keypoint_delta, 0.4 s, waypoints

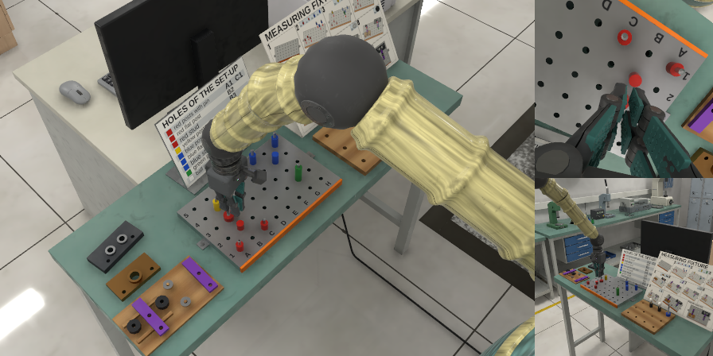R -111 1124 794, 0 100 0, -52 0 -85, 6. Camera 1212, -2 79 61, 100 3 0

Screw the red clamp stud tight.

R498503500506500513495500486
